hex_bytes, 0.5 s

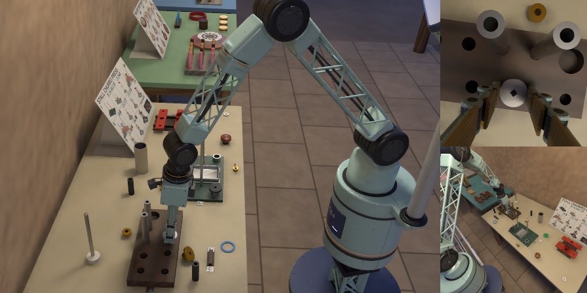R -123 1131 1123, -11 99 0, 2 0 100, 48. Base. Camera 1185, 2 57 82, 100 -4 0

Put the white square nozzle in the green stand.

821802707800800800C7A800800800
